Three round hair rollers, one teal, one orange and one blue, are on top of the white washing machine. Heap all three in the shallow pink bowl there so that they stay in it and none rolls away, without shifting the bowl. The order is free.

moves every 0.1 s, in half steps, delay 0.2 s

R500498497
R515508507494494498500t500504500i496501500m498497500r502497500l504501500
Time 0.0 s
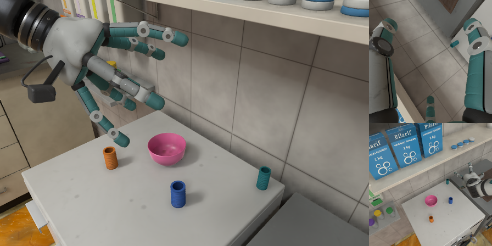C534 R484545343582557505477525594158t500410647i585472647m553573647r447573647l415472647e394446270

R539524521485486496500t500507500i493502500m496494500r504494500l507502500
R558540530478480495500t500510500i491503500m494492500r506492500l509503500
R562546534475476496500t500510500i491503500m494492500r506492500l509503500
R561548533477476494500t500509500i490503500m494492500r506492500l510503500
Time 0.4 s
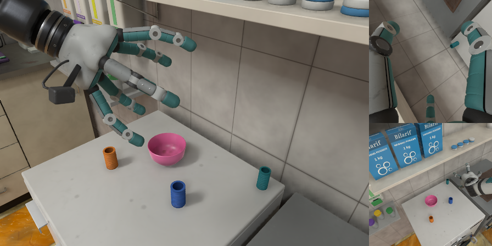C534 R489549347583556506471533590153t500416647i580474647m550568647r450568647l420474647e396448274

R559548532477476494500t500506500i490504500m494491500r506491500l510504500
R559550532477476494500t500505500i490504500m494491500r506491500l510504500
R556552532477476494500t500505500i490504500m494491500r506491500l510504500
R556554532475474496500t500506500i490503500m493491500r507491500l510503500
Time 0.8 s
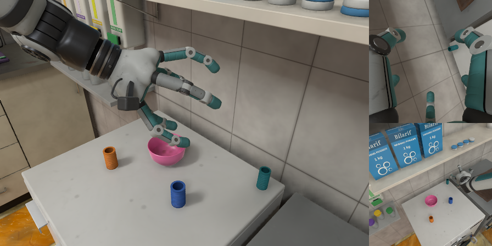C534 R503560355583554511457550575129t500426647i568478647m542558647r458558647l432478647e407456285

R556552532477474494500t500507500i489503500m493491500r507491500l511503500
R555554531477476494500t500508500i489503500m493491500r507491500l511503500
R553554529475476493500t500509500i490503500m497496500r503496500l510503500
R553556529475474493500t500509500i496501500m497496500r503496500l504501500
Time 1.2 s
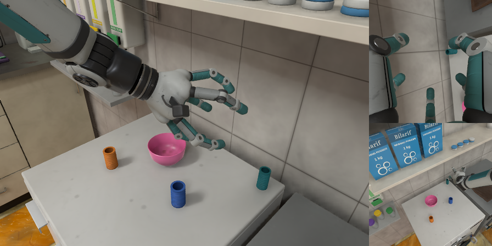C534 R516572362583554516447564556106t500434647i556482647m534547647r466547647l444482647e417466293

R553556529477474494500t500509500i497501500m498497500r502497500l503501500
R552556531477476494500t500504500
R552556531477476494500t500505500
R550558530477476494500t500503499i495502499m497496499r503496499l505502499
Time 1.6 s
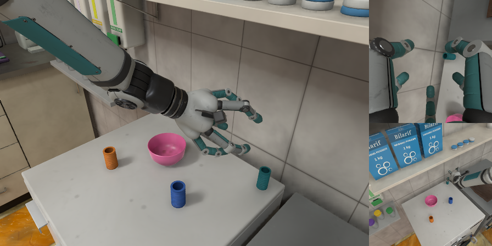C534 R528585370582554521442575532091t500445647i549484647m531542647r469542647l451484647e427480299

R552558528477474494500t500510498i486505497m492489497r508489497l514505497
R552560528475474493500t500501500i499500500m499499500r501499500l501500500
R549560528475476493500t500500501i504499501m502503501r498503501l496499501
R546558526477478494500t500497501
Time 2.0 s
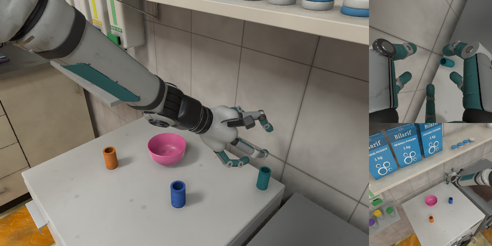C534 R540599377580555526442581506075t500452646i541487646m526536645r474536645l459487646e435496303

R542556521478478495500i504499500m502503500r498503500
R527540514485482496500
R511514506
hold
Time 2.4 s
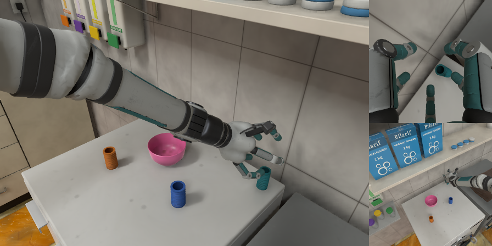C534 R549612382577557529446582482084t500449647i548485647m529540647r471540647l453485647e441516305

hold
R497496498500500500500
hold
R500502500
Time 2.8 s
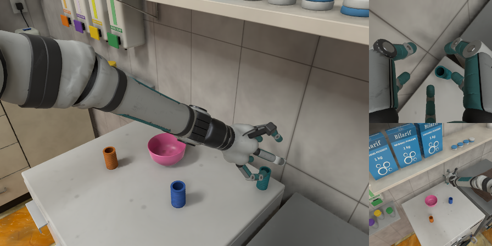C534 R550613383577556530447583480085t500449647i548485647m529541646r471541646l452485647e442519305

R511520506
R518536509
R521542509
R519536508
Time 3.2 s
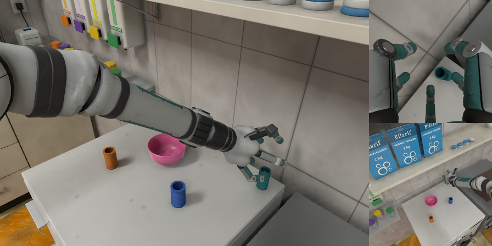C534 R552616384577557530447582480085t500449647i548485647m529541646r471541646l452485647e442523305

R512526504
R506514502
R503504500
hold
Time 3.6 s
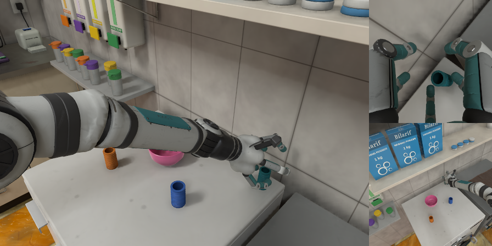C534 R556624386577557530447582480085t500449647i548485647m529541646r471541646l452485647e442540304

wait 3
Rt500504500i497501500m497495501r503495501l503501500
Rm497496501r503496501
Rm497496501r503496501
Rm496495500r504495500
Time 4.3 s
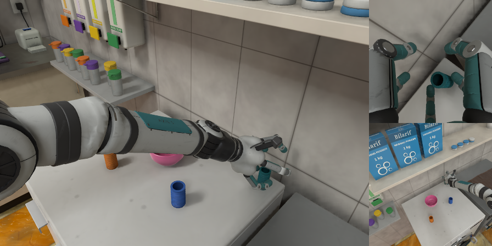C534 R557625386577557530447582480083t500450647i548485647m529540647r471540647l453485647e442543304

Ri499500500m496495500r504495500
Rm496495500r504495500
Rm496495500r504495500
Rm496494499r504494499
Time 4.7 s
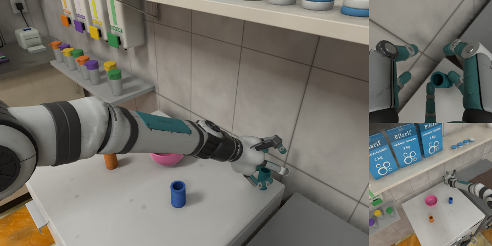C534 R556625386577557530447582480072t500453647i545485647m525534647r475534647l455486647e442543304

Rm496494499r504494499
Rm495494498r505494498
Rm493495498r507495498
Rm491496498r508496498
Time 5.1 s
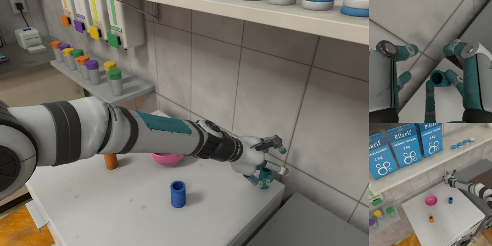C534 R556625386577557530447582480064t500453647i545485647m522528647r478528647l455486647e442543304

Rm490497498r510497498
hold
R490484500
R483462502499494502500
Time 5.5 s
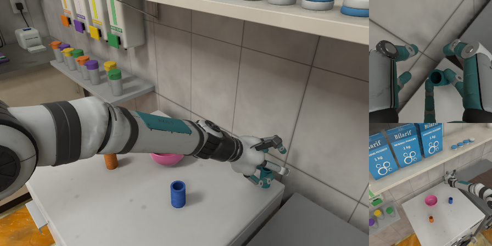C534 R556625386577557530447582480059t500453647i545485647m521525647r479525647l455486647e442543304

R468444508499490502500
R449442513499488502500
R431446522499486502500
R420452526499486502500
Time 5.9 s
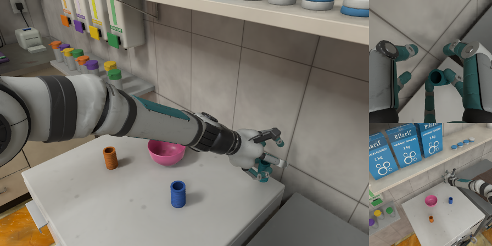C534 R553618387575557532447582477059t500453647i545485647m521525647r479525647l455486647e442531305

R415460530499486502500
R412468530499486502500
R412474530498486503500
R412478530498486503500
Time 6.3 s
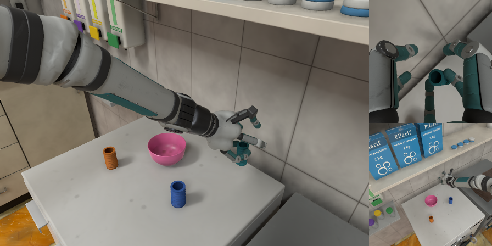C534 R537608394571558540450581471059t500453647i545485647m521525647r479525647l455486647e437511308

R411484532499484502500
R410490533499484502500
R415496530499486502500
R423502526499488502500
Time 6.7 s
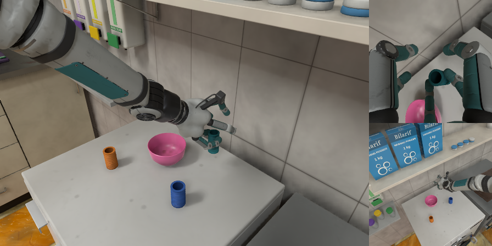C534 R517604401565560547452580464059t500453647i545485647m521525647r479525647l455486647e429500310

R445502518500490503500
R475500509
hold
hold
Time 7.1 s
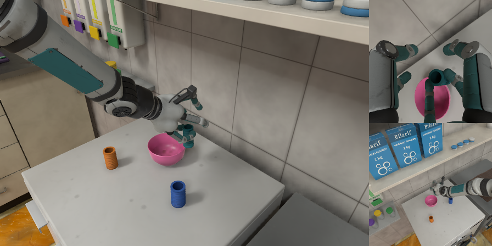C534 R501604407560561552455579459059t500453647i545485647m521525647r479525647l455486647e423495312

hold
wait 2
R498496496
hold
R498496496
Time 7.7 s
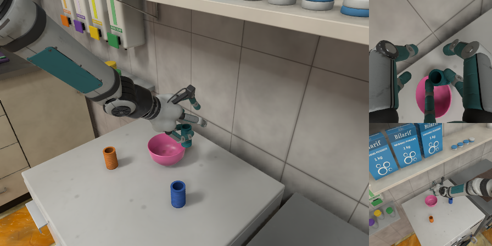C534 R500604408559561552454579459059t500453647i545485647m521525647r479525647l455486647e423495312

hold
hold
R480518522
R462538549
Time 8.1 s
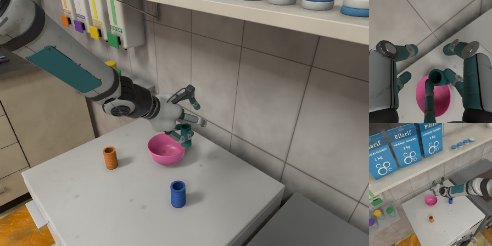C534 R500604407559561552454579459059t500453647i545485647m521525647r479525647l455486647e423495312

R454550555
R461546546
R470544532
R477544523
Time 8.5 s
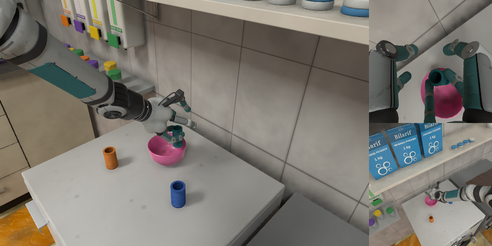C534 R492613417559561552454579459059t500453647i545485647m521525647r479525647l455486647e420503317

R488540511
R495534503
R500524497
R500514497
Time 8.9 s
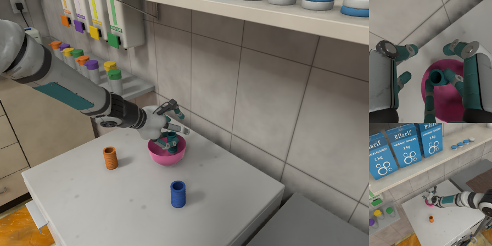C534 R489622422560561552454579459059t500453647i545485647m521525647r479525647l455486647e418513322

hold
hold
R500498497
hold
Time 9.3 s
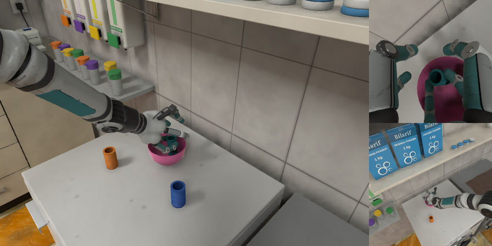C534 R488625422559561552454579459059t500453647i545485647m521525647r479525647l455486647e418517322

Rm503505500r497505500
Rm503504500r497504500
Rm502503499r498503499
Rm502504499r497504499
Rm501504500r498504500
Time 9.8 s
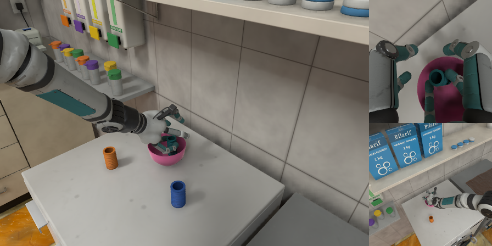C534 R488625422559561552455579459064t500453647i545485647m524528647r477528647l455486647e418517322

Rr499504501
Rm500503501r501502501
hold
hold
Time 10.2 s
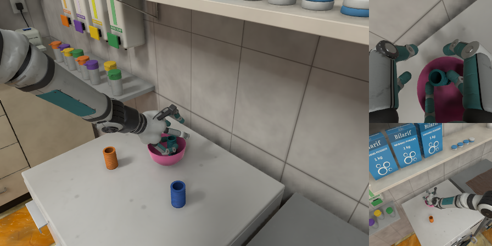C534 R488625422559561552454579459069t500453647i545485647m525532647r475532647l455486647e418517322

hold
R497478495501496498500
R491458493501494498500r500501500
R477448487502494501500
R461448482502492501500
R440450476500490500500
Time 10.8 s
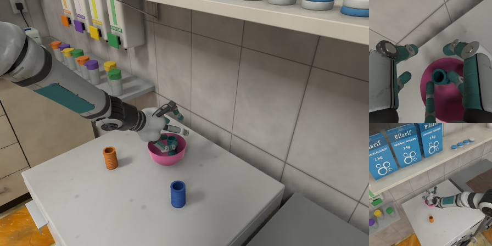C534 R488621422559560554456580459069t500453647i545485647m524532647r476532647l455486647e418512321

R425458469500488500500
R416468464500488500500
R412478463500488500500
R410486465500488500500
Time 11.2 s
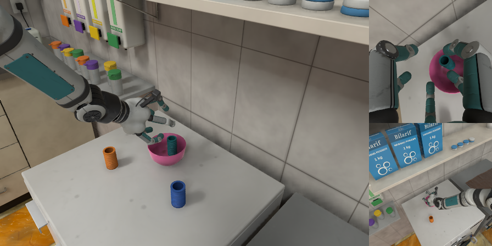C534 R475610417554560559459580456070t500453647i545485647m524532647r476533647l455486647e413496318

R409494466500488500500
R409502466500488500500
R414510470500488500500
R428524478502488501500
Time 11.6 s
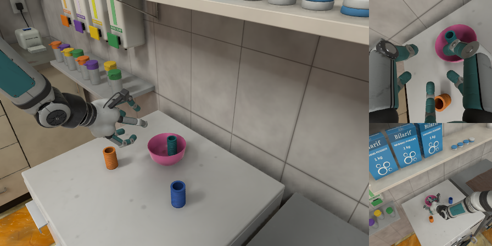C534 R455607409549560564464580453070t500453647i545485647m524532647r476533647l455486647e405485316

R446532488502490501500
R471522495
R491508498500498500500
hold
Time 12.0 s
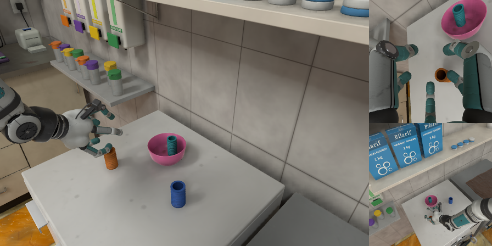C534 R439612405543559568468580450070t500453647i545485647m524533647r476533647l455486647e399484317

hold
hold
hold
R504496498
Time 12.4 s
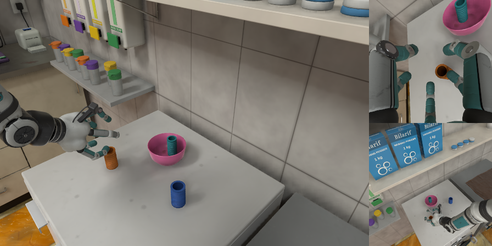C534 R437613405542559568468580450070t500453647i545485647m524533647r476533647l455486647e399485318

hold
hold
hold
R508518506t500499500i501500500m504507500r496506500l499499500
R515536517t500495500i504499500m506509500r494509500l496498500
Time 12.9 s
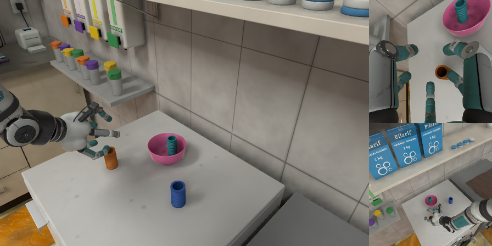C534 R438613405542559568468580450070t500453647i545485647m524533647r476533647l455486647e399485317

R516542518500502500500t500492500i508498500m507511500r492511500l493497500
R513536516t500492500i508497500m506508500l492498500
R510526510r496505500
R506516505
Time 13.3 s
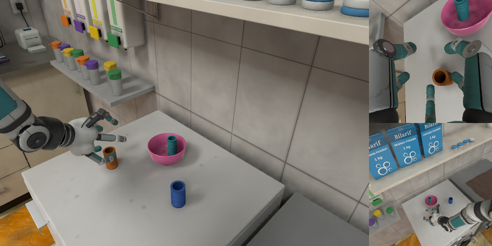C534 R440621409543560568468580450088t500447647i550484647m530542647r470542647l451484647e401491321

hold
R501500498
hold
hold
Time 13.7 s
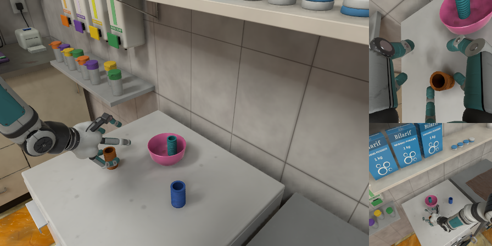C534 R441624410543559568468580450096t500444647i553482647m533545647r467545647l447483647e402496322

Rt500503500i497501500m495493500r505493500l503501500
hold
Rm495493500r505493500
Rm495494500r505494500
Rm495494500r504494500
Rm495494499r504494499
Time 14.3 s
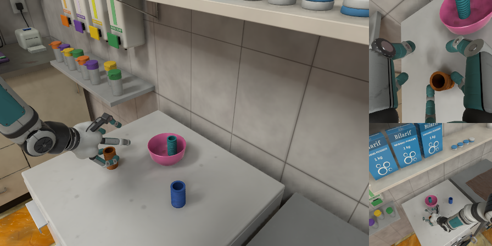C534 R441624410543559568468580450084t500447647i551483647m529539647r471539647l449484647e402496322

Rr503496499
Rm496495499r505495499
Rm495495499r506495499
Rm494495499r507496499
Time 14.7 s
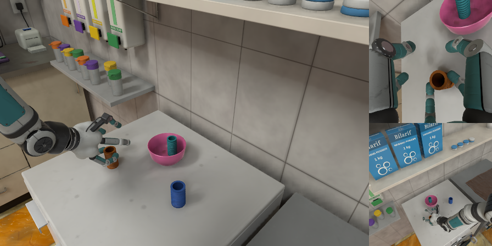C534 R441624410543559568468580450075t500447647i551483647m525533647r475533647l449484647e402496322

Rm492496498r508497499
Rm491498498r509499499
R501494498m492500498
R510472497500504500500
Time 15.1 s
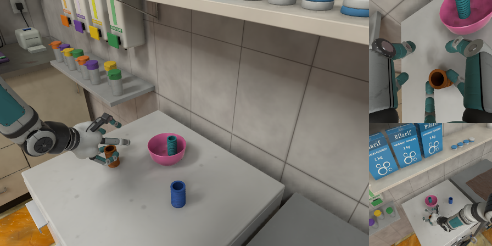C534 R441624410543559568468580450070t500447647i551483647m524529647r476530647l449484647e402496322

R522446497497508500500
R545434498497512500500
R567436499499516502500
R582446499498518503500
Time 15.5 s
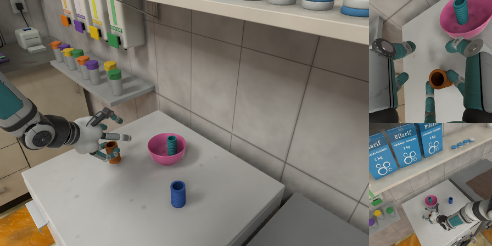C534 R444618410545560566466580450071t500447647i551483647m524530646r477531647l449484647e402492321

R591456498498516503500
R597466497499516502500
R598478499497516500500
R591490498497514500500
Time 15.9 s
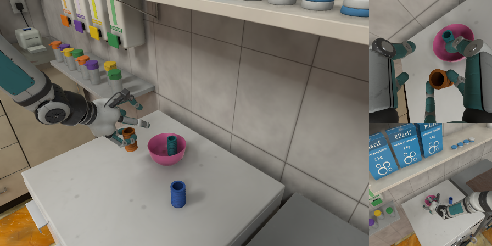C534 R461607410552562559459578453071t500447647i551483647m524530646r477531647l449484647e407486316

R577500497499512502500
R545500498499508502500
hold
hold
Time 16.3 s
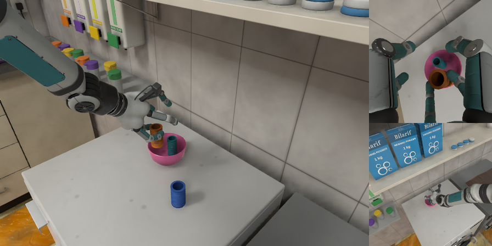C534 R481604410557564552453577457071t500447647i551483647m524530646r477531647l449484647e414490315

R497498498
hold
hold
hold
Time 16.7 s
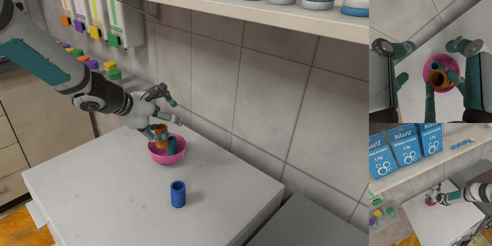C534 R483605410557564551453577457071t500447647i551483647m524530646r477531647l449484647e415491315

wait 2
R508520503502500497500
R517540511507500495500
R517548511507500495500
R514544508505500497500
